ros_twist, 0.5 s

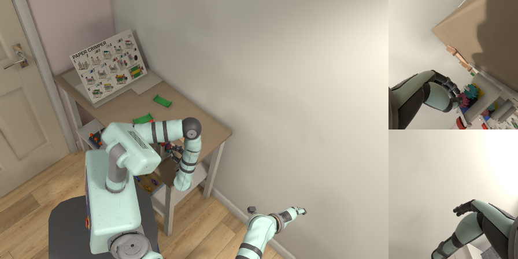R 648 -240 313, 47 7 -88, 87 13 48, 81, tips 13 -10 103, 18 89 104, 3 90 105. L 348 297 84, -50 87 -5, -87 -50 1, 6, tips 13 -32 103, 20 -50 104, 5 -51 104. Base. Camera 93 -555 1363, 24 58 -78, 96 -28 9

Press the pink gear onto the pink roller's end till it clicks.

right_twist: {linear: {x: 0.001, y: -0.002, z: -0.001}, angular: {x: 0.00, y: 0.00, z: 0.00}}
right_gripper: {position: 0.081}
right_thumb: {thumb_x: 0.000, thumb_y: 0.000, thumb_z: 0.000}
right_index: {index_x: 0.000, index_y: 0.000, index_z: 0.000}
right_middle: {middle_x: 0.000, middle_y: 0.000, middle_z: 0.000}
left_twist: {linear: {x: -0.015, y: 0.025, z: 0.000}, angular: {x: 0.00, y: 0.00, z: 0.00}}
left_gripper: {position: 0.012}
left_thumb: {thumb_x: -0.002, thumb_y: 0.010, thumb_z: 0.003}
left_index: {index_x: 0.002, index_y: -0.004, index_z: 0.000}
left_middle: {middle_x: 0.000, middle_y: -0.003, middle_z: 0.002}
cmd_vel: {linear: {x: 0.000, y: -0.001}, angular: {z: -0.002}}
